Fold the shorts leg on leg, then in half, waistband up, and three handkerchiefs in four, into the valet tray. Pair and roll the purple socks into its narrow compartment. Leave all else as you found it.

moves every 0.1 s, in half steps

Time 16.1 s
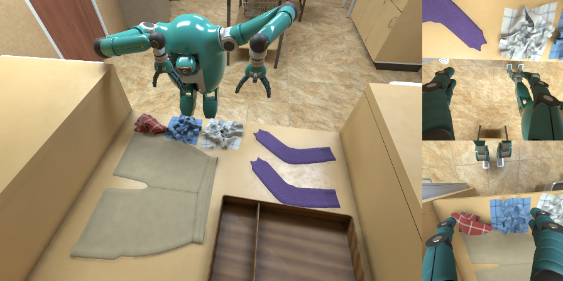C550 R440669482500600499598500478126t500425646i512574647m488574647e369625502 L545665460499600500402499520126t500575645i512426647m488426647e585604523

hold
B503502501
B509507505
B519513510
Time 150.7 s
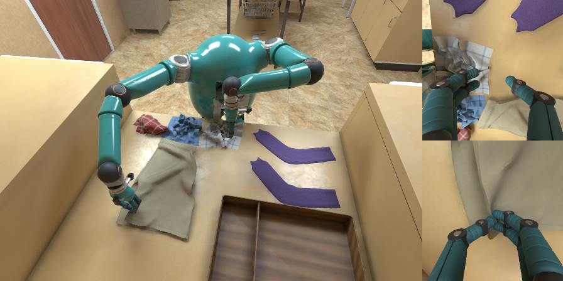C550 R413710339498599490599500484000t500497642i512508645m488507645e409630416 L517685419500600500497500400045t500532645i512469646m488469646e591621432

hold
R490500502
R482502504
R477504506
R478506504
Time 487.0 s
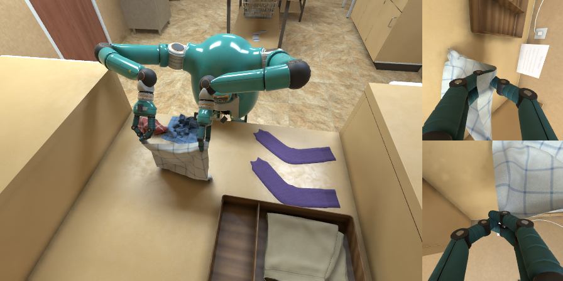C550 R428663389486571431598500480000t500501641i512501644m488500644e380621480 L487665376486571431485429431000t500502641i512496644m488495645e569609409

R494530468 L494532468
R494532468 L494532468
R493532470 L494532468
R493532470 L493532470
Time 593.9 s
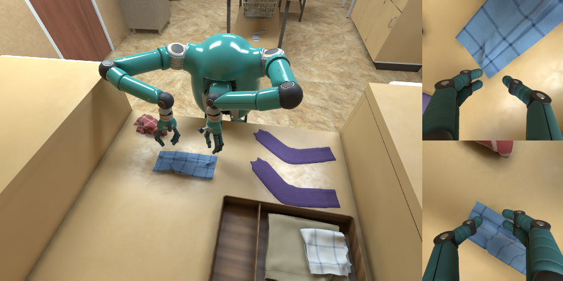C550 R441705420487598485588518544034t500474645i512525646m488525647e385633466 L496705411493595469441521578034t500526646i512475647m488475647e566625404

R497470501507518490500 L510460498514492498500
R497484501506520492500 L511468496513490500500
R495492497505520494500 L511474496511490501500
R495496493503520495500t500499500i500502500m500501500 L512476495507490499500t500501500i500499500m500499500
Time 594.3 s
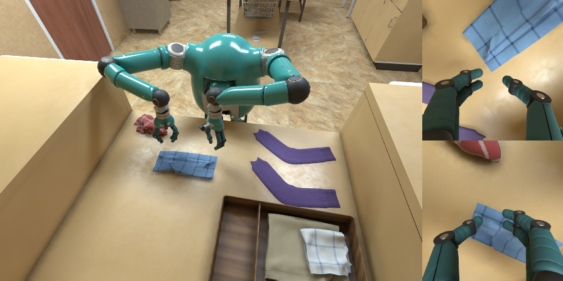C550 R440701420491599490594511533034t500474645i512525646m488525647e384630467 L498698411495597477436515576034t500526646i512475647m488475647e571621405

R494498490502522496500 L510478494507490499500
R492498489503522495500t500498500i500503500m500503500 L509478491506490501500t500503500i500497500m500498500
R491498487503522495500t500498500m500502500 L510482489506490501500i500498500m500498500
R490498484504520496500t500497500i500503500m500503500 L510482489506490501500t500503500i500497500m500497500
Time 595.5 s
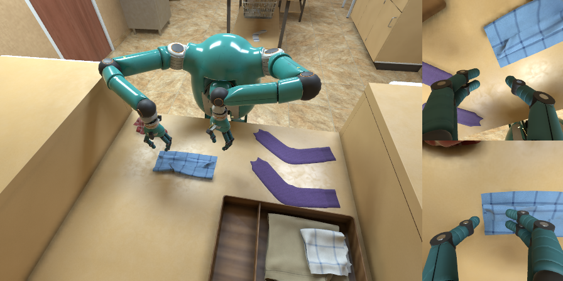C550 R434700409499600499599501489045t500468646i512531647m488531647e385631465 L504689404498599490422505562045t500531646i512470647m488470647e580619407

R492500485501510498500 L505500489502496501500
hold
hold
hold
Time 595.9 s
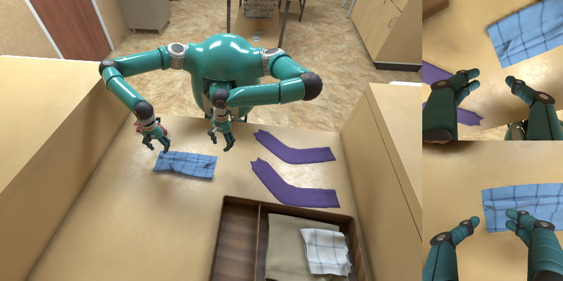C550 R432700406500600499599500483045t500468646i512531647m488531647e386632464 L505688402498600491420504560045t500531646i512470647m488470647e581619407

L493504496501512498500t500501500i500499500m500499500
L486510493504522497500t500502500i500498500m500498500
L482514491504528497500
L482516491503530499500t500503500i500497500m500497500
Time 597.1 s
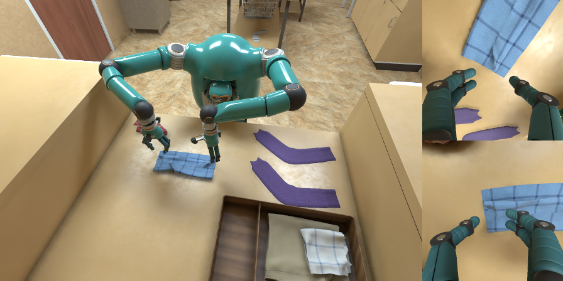C550 R432700406500600499599500484045t500468646i512531647m488531647e386632464 L494699397500600500474500597058t500538646i512463647m488463647e568629403

L479526496501536498500
L479528496501536498500
L479528498500536500500
L479528498500534500500
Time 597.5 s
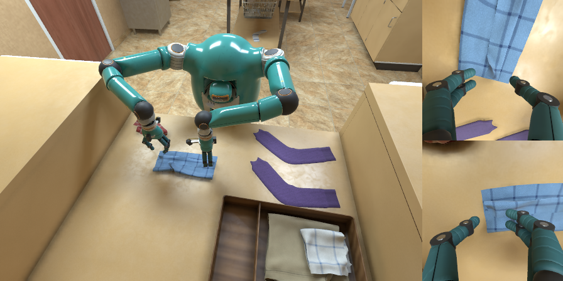C550 R432700406500600499599500484045t500468646i512531647m488531647e386632464 L490705397501600501497499600059t500539646i512462647m488462647e563633403

L483530498500532500500
L491532500500528500500
L497536501499518502500
L499538502
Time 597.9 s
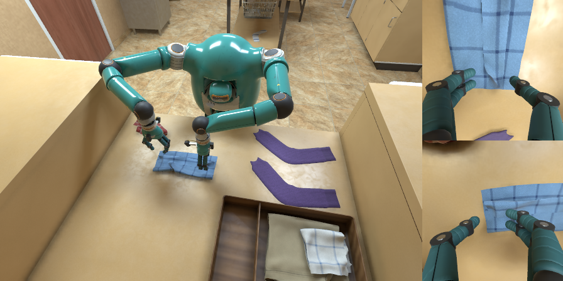C550 R432700406500600499599500484045t500468646i512531647m488531647e386632464 L487712396500600500520500598059t500539646i512462647m488462647e560638403

L499526502
L500508500
hold
hold
L504502504
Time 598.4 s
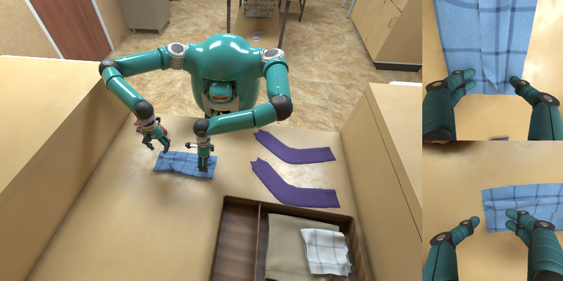C550 R432700406500600499599500484045t500468646i512531647m488531647e386632464 L487715397500600500521500598059t500539646i512462647m488462647e560640403

L507502508
L508502511
L506500514
L505500516
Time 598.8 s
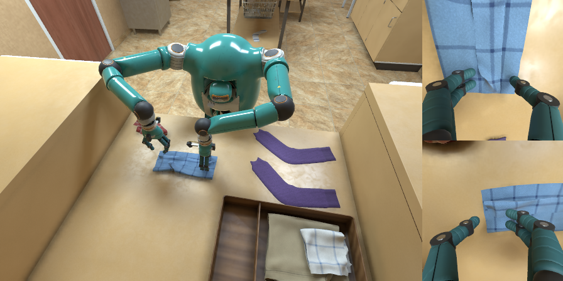C550 R432700406500600499599500484045t500468646i512531647m488531647e386632464 L489716399500600500521500598059t500539646i512462647m488462647e562640403

L504500518
L503500520
L503500520
L503500520
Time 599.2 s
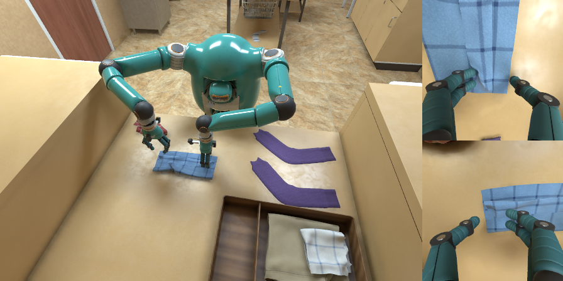C550 R432700406500600499599500484045t500468646i512531647m488531647e386632464 L490716403500600500521500598059t500539646i512462647m488462647e563639403

L503500520
L503500520
L505500521
L505500521
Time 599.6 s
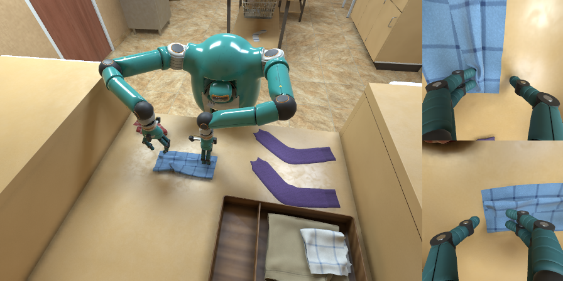C550 R432700406500600499599500484045t500468646i512531647m488531647e386632464 L491716408500600500521500598059t500539646i512462647m488462647e563639403

L504500518
L502500510
hold
hold
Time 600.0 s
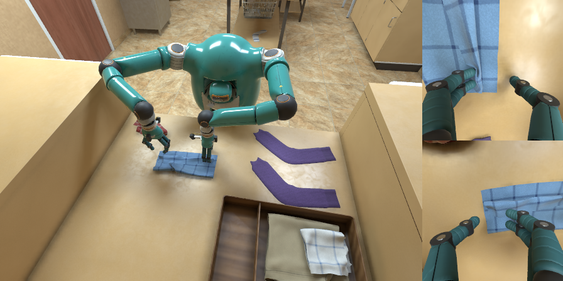C550 R432700406500600499599500484045t500468646i512531647m488531647e386632464 L491716410500600500521500598059t500539646i512462647m488462647e564639403

L502500505
L502500510
L503500513
L502500514e497492501
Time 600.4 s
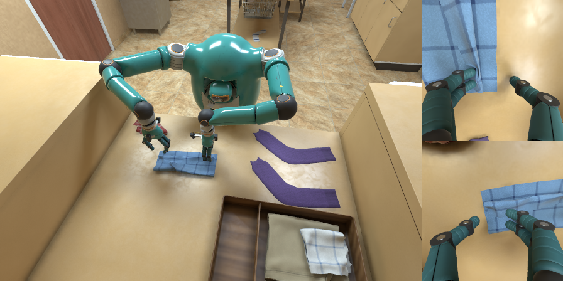C550 R432700406500600499599500484045t500468646i512531647m488531647e386632464 L492716412500600500521500598059t500539646i512462647m488462647e564639403

L502500514
L503500513
L504500513
L504500513
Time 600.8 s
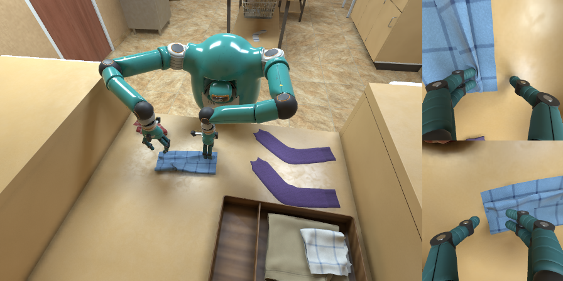C550 R432700406500600499599500484045t500468646i512531647m488531647e386632464 L492716415500600500521500598059t500539646i512462647m488462647e564638403

L503500513
L502500510
L501500507
hold
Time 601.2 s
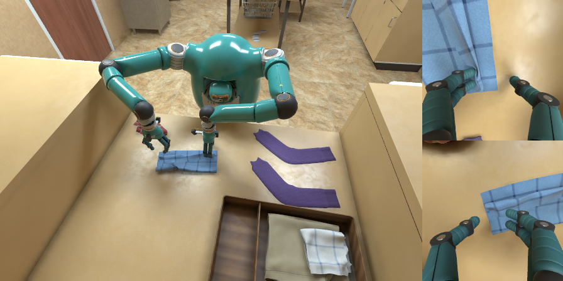C550 R432700406500600499599500484045t500468646i512531647m488531647e386632464 L493716417500600500521500598059t500539646i512462647m488462647e564638403

hold
hold
R502500496500488500500t500501500i500499500 L500498500
R504500493500478500500m500499500 L500494500t500499500i500501500m500501500
R505502491500472500500 L500490500
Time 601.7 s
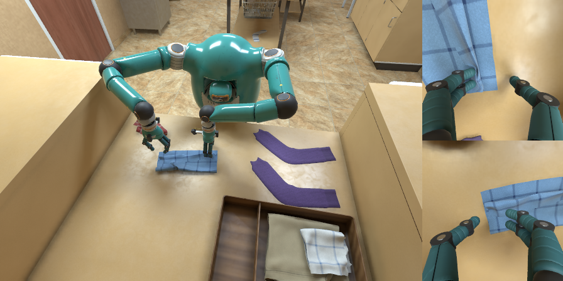C550 R433700405500600499600500492044t500469646i512530647m488530647e386632463 L493715417500600500521500598059t500539646i512462647m488462647e564637403

R503502490500470500500t500501500 L498490499
R503502490500470500500i500499500 L499490497
R505502489500468500500m500499500 L499490497
R506502488500466500500t500501500i500499500 L501490498t500496500i500503500m500503500
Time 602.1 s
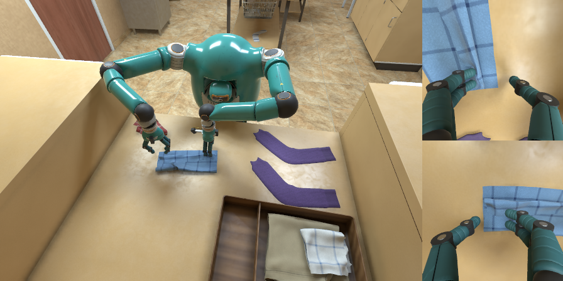C550 R434700403500600500599500514043t500470646i512529647m488530647e387633461 L492713417500600500521500598058t500538646i512463647m488463647e564636403

R505502487499466502500e508496488 L501490498t500498500i500502500m500502500
R505502487499466502500t500504499i500497499m500496499 L499488497t500496500i500503500m500503500
R505502487500466500500t500501500i500498500m500498500 L499488497t500499500i500501500m500501500
R505502485500464500500t500503499i500498500m500497499 L498486490500496500500t500496499i500503499m500503499
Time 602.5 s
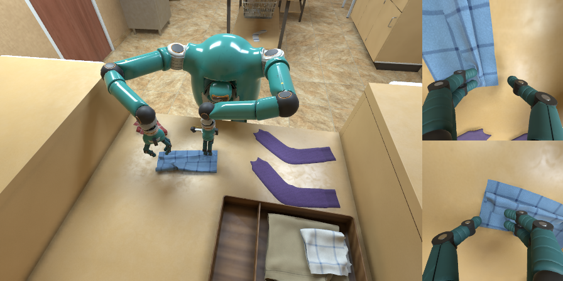C550 R435701400500600500592500539038t500472645i512527646m488527647e389633459 L492711416500600500521500598052t500535646i512465647m488465647e564635403

R505504485500464500500t500499500i500501500m500499500 L497486483500494500500t500498500i500503500m500503500
R505504482500464500500t500500501i500499500 L497484476500494500500t500496500i500503500m500503500
R505504482500462500500t500499500i500500501 L496482469500494500500t500498500i500503500m500503500
R505506482500462500500t500503500i500497500m500498500 L496484464500494500500t500496500i500503500m500503500
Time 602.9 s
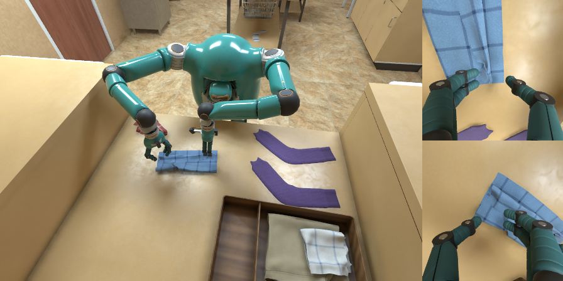C550 R435701397500600500580500560038t500472646i512527646m488526646e391635456 L492708412500600500517500599046t500532645i512468647m488468646e565633403

R505508482500464500500t500502500i500498500m500499500 L495486462500494500500t500491498i500507499m500507499
R505506482500464500500t500503499i500498499m500498499 L495488462500494500500t500498500i500502500m500502500
R504504484500464500500t500501500m500499500 L495492462500494500500t500494499i500505499m500505499
R503506486500464500500t500500501i500500501m500500501e509500491 L495496466500492500500t500503501i500500501m500500501
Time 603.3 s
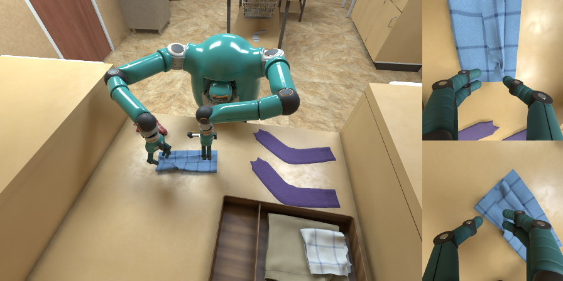C550 R437703393500600500558500582033t500475645i512525646m488525646e393637453 L491705403500600500512500599036t500526645i512473646m488473646e565633403

R503506486498464499500t500499500i500501500m500501500e509498491 L495498470500492500500t500501501m500499501
R505504487498464499500i500500501 L495500470498494499500i500500501m500500501
R504506488500466500500t500501500i500499500m500499500 L495502470498494499500
R503506490500468500500t500501500 L497502471500494500500i500502500m500502500
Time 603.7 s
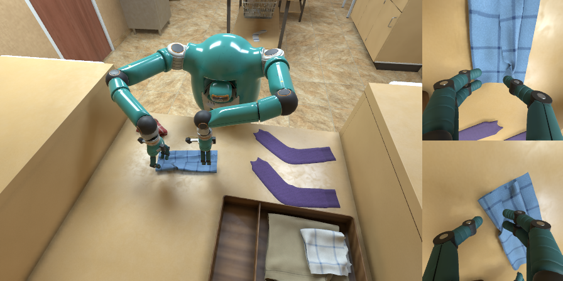C550 R437704390500600500534500594034t500474645i512525647m488525646e395637451 L489704396500600500507500600037t500527646i512473647m488473647e563633403

R503506490500468500500t500500501m500501500 L496502473500494500500t500499500
R503504490500470500500m500499500 L495504475500494500500t500495499i500504499m500504499
R504504493500470500500 L497504476500494500500t500499500i500501500m500501500
R504504493500472500500t500501500m500499500 L497504476t500496499i500504499m500504499
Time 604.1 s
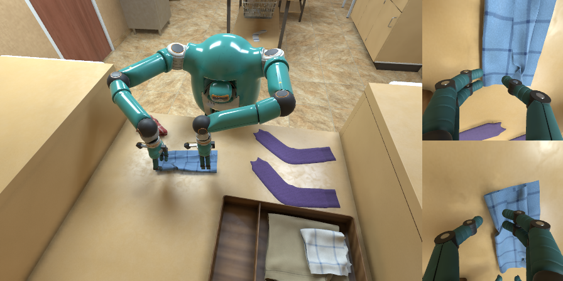C550 R438705388500600500512500599033t500474646i512525647m488524646e397639450 L488705391500600501502499600031t500524645i512476646m488476646e561635403

R502504492500476500500 L496504478500496500500t500501500i500500501m500501500
R500502496498484499500 Li500499500m500500501
Li500499500m500499500
L500500500
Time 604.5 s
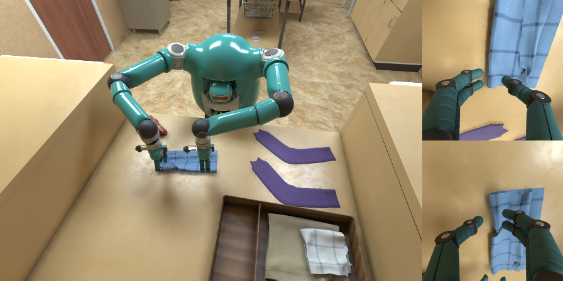C550 R438706387500600500499500600032t500475646i512525647m488524646e397639449 L488706388500600501500499600032t500525645i512476647m488476647e560635403

hold
Ri500499500
R498506504502500501500 L498506499
R496510507502498501500t500502500 L498510499498502499500
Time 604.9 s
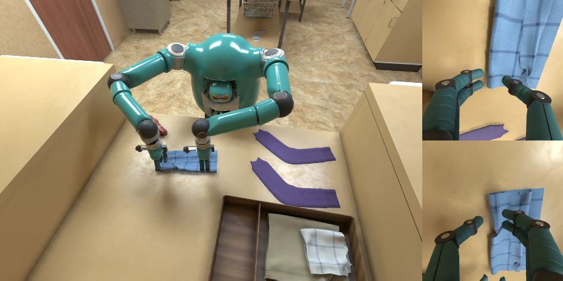C550 R438706388500600500499500600032t500475646i512524647m488524646e397639449 L488707388500600501500499600032t500525645i512476647m488476646e560636403

R496514507t500501500i500499500m500499500 L499514497t500497499i500503499m500502499
R495516506502498501500t500502500 L497514496499502502500t500499500i500501500m500501500
R496518504503496499500t500501500i500499500 L496516498499504502500t500497500i500503500m500502500
R498518504503496499500m500499500 L498518499t500493498i500506499m500506499
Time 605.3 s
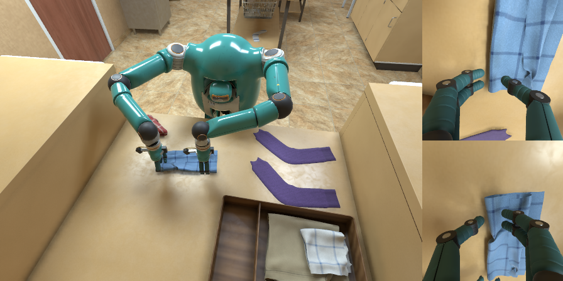C550 R437710389500600502497498600029t500477646i512523647m488523646e396641450 L487710387500600500503500600027t500523645i512478646m488478646e560637403

R499516502 L500518500t500501500i500499500m500499500
R499518502 L500518500t500502501i500498501m500499501
R500518500 L500518500i500497501
R500518500e504502497 L500518500500502500500
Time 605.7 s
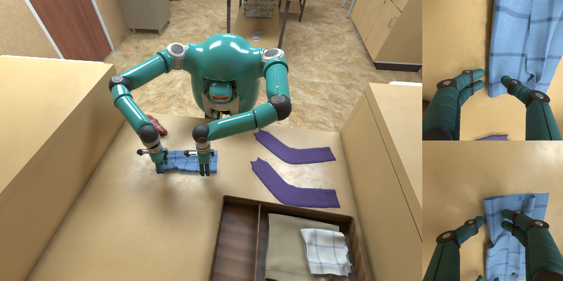C550 R437714389500600502496498600029t500477646i512523647m488523646e397643450 L487714387500600500503500600028t500523645i512478647m488478647e559640403

R500516500 L500516500
R500512500 L500514500
R499510502
hold
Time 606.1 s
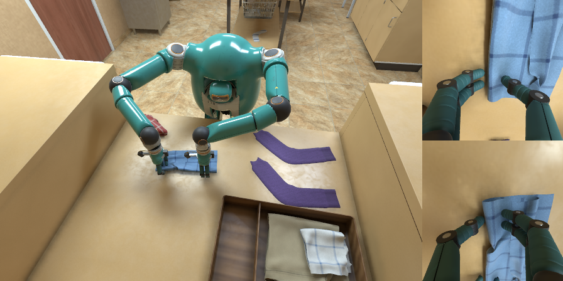C550 R437716389500600502496498600029t500477646i512523647m488523646e397644449 L487716387500600500504500600028t500524645i512478647m488478647e559641403

hold
R500500500t500501500 L500500500i500501500m500501500
Rt500505498i500497499m500498499 Lt500496499i500503499m500503499
Rt500503500i500497500m500497500 Lt500497500i500504500m500504500
Rt500504499i500497500 Lt500495499i500504499m500504499
Rt500511496i500491498m500491498 Lt500489496i500509497m500509497
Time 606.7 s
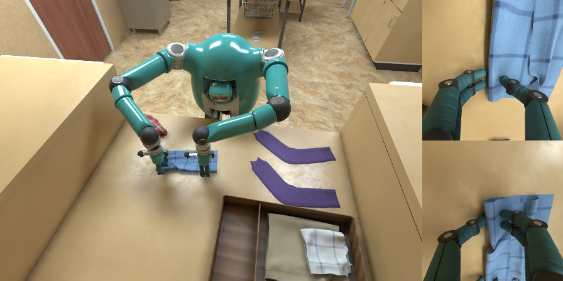C550 R437716389500600502496498600023t500480645i512520646m488520646e397644450 L487716387500600500504500600022t500520645i512481646m488481646e559641403

Rt500520492i500485495m500485495 Lt500498499i500502499m500502499
Rt500519492i500485495m500485495 Lt500495498i500505499m500505499
Rt500511496 Lt500503502i500497502m500498502
Rt500503501i500496500m500496500 Lt500496500i500503500m500503500
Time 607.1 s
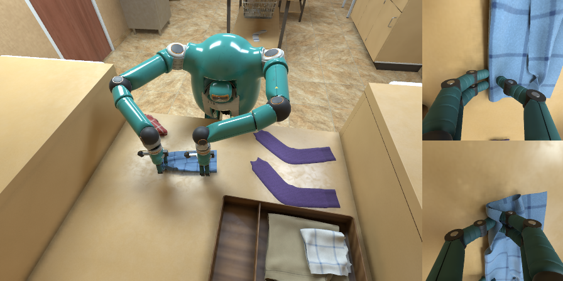C550 R437716389500600502496498600000t500496640i512509643m488509643e397643450 L487716387500600500504500600012t500515643i512486645m488486645e559641403

Rt500499502i500499501m500499501 Lt500503502i500498501m500498501
Rt500498502i500500501m500500501 Lt500498500i500502500m500503500
Rt500498502m500500501 Lt500501502i500500501m500500501
Rt500497502i500501501m500501501 Lt500497499i500503499m500503499
Ri500502501m500502501 Lt500502501i500499501m500499501
Rt500498501m500502501 Lt500496499i500503499m500503499
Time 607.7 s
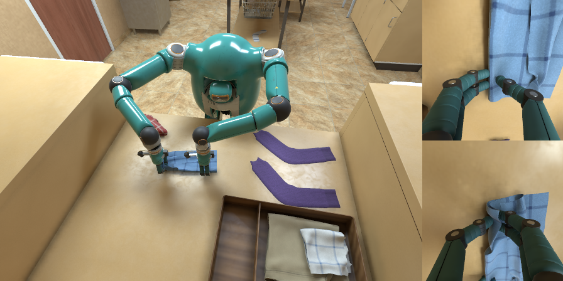C550 R437716389500600502496498600001t500492644i512510645m488510645e397643450 L487716387500600500504500600010t500514644i512487646m488487646e559641403

Rt500498501 Lt500493497i500505498m500506498
Rt500498501i500501501 Lt500490496i500507497m500508497
Rt500498501i500501501m500501501 Lt500490496i500508497m500509497
Rt500497501i500501501 Lt500504503i500497502m500497502
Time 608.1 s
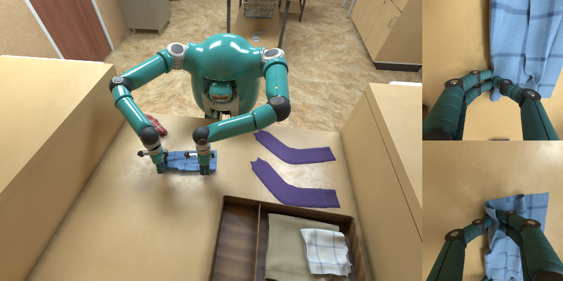C550 R437716389500600502496498600004t500490645i512511646m488511646e397643450 L487716387500600500504500600000t500507642i512491644m488492644e559641403

Rt500497501 Lt500500501i500500501m500500501
Rt500499500i500498500m500498500 Lt500494498i500505499m500505498
Rt500503499i500498499m500498499 Lt500489495i500509497m500509496
Rt500503500i500497500m500497500 Lt500488494i500510496m500510496
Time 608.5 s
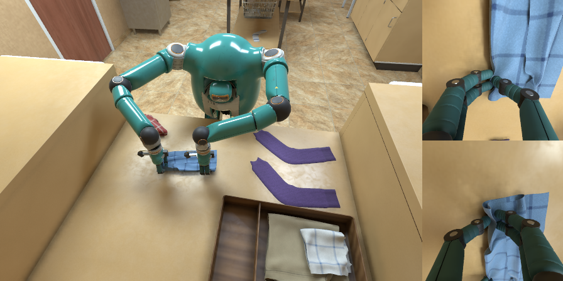C550 R437716389500600502496498600005t500489645i512511646m488511646e397643450 L487716387500600500504500600000t500506643i512493645m488493644e559641403

Rt500504500i500496500m500496500 Lt500484491i500513494m500514494
Rt500503501
Rt500504500i500496500m500496500 Lt500484491i500513494
Rt500504500i500495500m500496500
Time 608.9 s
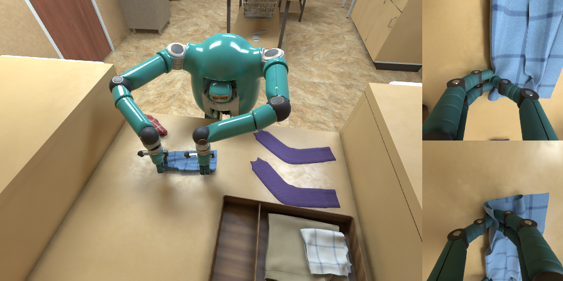C550 R437716389500600502496498600000t500492646i512507647m488507647e397643450 L487716387500600500504500600000t500505643i512493645m488494644e559641403

Rt500505500m500495500
Rt500506500i500494500m500495500
Rt500502499i500493499m500494499
Rt500509496i500493497m500493497
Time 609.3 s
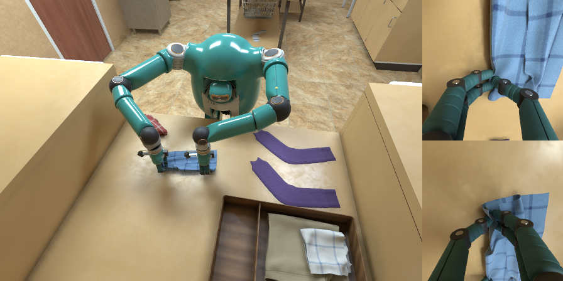C550 R437716389500600502496498600000t500492647i512505648m488506648e397643450 L487716387500600500504500600000t500505643i512493645m488494645e559641403

Rt500519490i500486493m500485493
Rt500527484i500480489m500480489
Rt500527484m500479489
Ri500480489
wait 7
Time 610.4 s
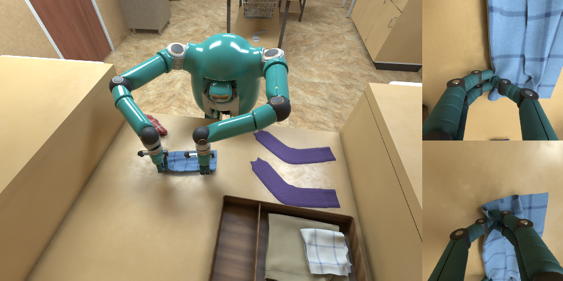C550 R437716389500600502496498600000t500494646i512504647m488505647e397643450 L487716387500600500504500600000t500505643i512493645m488494645e559641403

R501484503497502501500 L501484503497500501500
R503466508495506502500 L501466507496500500500
R504454511492508503500 L503454508496500500500
R504454513491508500500 L502454510495500502500
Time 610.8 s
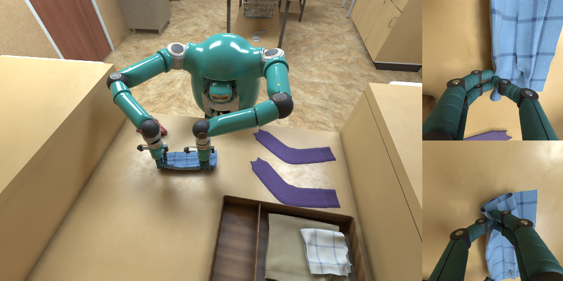C550 R437709391499600498501502600000t500494646i512504647m488505647e395640451 L488709388500600497504503600000t500505643i512493645m488494645e560637403

R504452513488508501500 L501450507493502501500
R505450516488508501500 L501448507491504500500e510460503
R506448519488508501500 L501448507490506502500e512458504
R505448521488510501500 L504448506487508503500
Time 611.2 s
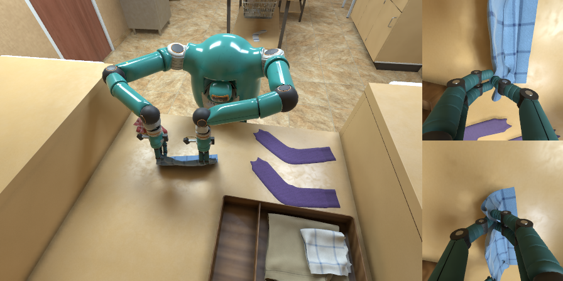C550 R439698394498599489507512599000t500494646i512504647m488505647e391635456 L488698390498599489507511599000t500505643i512493645m488494645e563629404

R505448521487510503500 L502446505487510503500m500513494
R505448521487508503500e488466523 L503448504488510501500
R504448518488508501500 L501450503487508500500i500514494
R503450515488508501500 L502448501487508500500
